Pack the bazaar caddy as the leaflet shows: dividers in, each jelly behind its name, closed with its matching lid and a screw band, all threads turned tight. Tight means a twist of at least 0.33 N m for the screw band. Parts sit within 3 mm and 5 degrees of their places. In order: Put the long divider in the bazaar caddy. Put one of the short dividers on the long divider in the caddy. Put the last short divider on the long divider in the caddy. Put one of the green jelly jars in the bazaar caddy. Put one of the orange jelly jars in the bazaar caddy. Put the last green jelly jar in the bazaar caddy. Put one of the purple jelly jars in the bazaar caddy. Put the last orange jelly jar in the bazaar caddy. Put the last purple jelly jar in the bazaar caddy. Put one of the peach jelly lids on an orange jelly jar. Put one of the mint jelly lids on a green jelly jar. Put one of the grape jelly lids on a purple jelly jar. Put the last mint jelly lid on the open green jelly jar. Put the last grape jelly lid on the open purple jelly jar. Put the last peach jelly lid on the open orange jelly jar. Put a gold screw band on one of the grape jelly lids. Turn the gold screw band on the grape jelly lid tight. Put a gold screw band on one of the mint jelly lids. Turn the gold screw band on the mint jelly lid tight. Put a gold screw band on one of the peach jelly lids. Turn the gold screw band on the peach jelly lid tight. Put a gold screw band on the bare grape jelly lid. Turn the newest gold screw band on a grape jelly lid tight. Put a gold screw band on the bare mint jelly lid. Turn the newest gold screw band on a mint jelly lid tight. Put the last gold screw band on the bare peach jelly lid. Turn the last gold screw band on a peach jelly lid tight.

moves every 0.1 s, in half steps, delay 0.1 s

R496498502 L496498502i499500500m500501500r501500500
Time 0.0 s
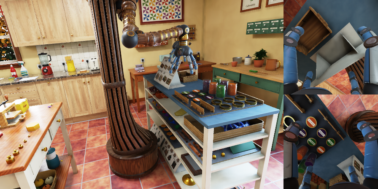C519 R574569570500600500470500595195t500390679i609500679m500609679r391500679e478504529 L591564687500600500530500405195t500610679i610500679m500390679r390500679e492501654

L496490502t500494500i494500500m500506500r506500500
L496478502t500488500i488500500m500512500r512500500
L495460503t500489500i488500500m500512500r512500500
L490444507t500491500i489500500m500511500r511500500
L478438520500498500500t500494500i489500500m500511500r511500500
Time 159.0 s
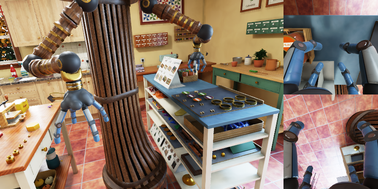C519 R428589407500600500574500568195t500390679i609500679m500609679r391500679e350525476 L627592658501600501585500448078t500549679i548500679m500451679r452500679e608504561

L468512384498504501500e453496391
L467512383e448490394
L468512384499504503500e444486399
L461512388
L452512394498504501500
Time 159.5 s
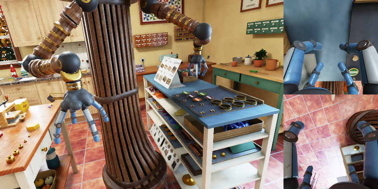C519 R428589407500600500574500568195t500390679i609500679m500609679r391500679e350525476 L618595626501600501584500445078t500549679i548500679m500451679r452500679e594503530

L437512404
L424510413496504502500
L416510419
L413512422499502503500
L415516426499504503500
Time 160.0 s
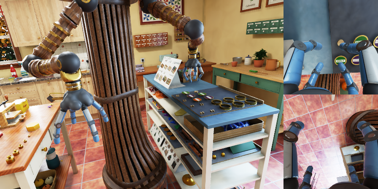C519 R427589407500600500574500568195t500390679i609500679m500609679r391500679e350525476 L598598600501600500582500443078t500549679i548500679m500451679r452500679e573499506

L420520432
L438524450498502501500
L458530469
L480528486
L496522495
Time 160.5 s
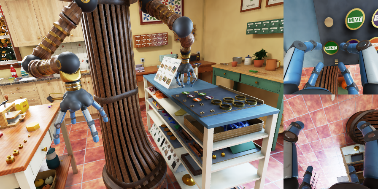C519 R427590406500600500574500568195t500390679i609500679m500609679r391500679e350525476 L581605585501600500581500441078t500549679i548500679m500451679r452500679e554495494

L501512502
hold
hold
hold
hold
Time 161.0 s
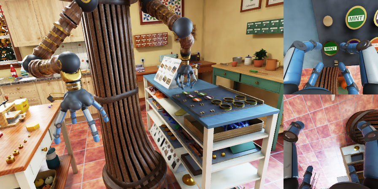C519 R427590407500600500574500568195t500390679i609500679m500609679r391500679e350525476 L581607585500600500581500441078t500549679i548500679m500451679r452500679e554495494

L502500504
L503500505
hold
hold
hold
L502516504
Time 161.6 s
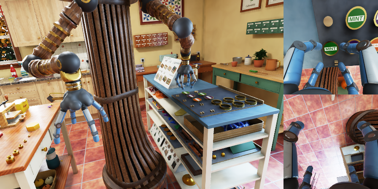C519 R427589407500600500574500568195t500390679i609500679m500609679r391500679e350525476 L581607585500600500581500441078t500549679i548500679m500451679r452500679e554496494

L502532504500502500500
L500550504
L500558504
L501546502
L501526502
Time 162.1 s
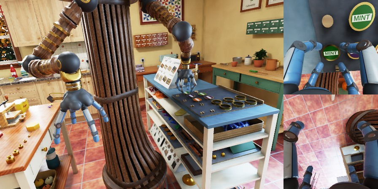C519 R427590407500600500574500568195t500390679i609500679m500609679r391500679e350525476 L581617585500600500580500440078t500549679i548500679m500451679r452500679e554501497

L498512501
hold
hold
hold
L502500504t500497500i497500500m500502500r503500500
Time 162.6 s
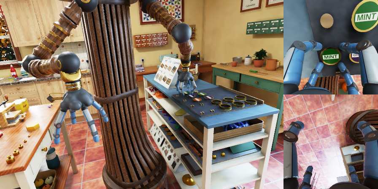C519 R427590407500600500574500568195t500390679i609500679m500609679r391500679e350525476 L581620585500600500580500440078t500549679i548500679m500451679r452500679e553502498

Lt500495500i495500500m500504500r505500500
Lt500495500m500504500
Lt500495500i495500500m500504500r505500500
L499500503m500504500
Lt500498499i497500499m500503499r503500499
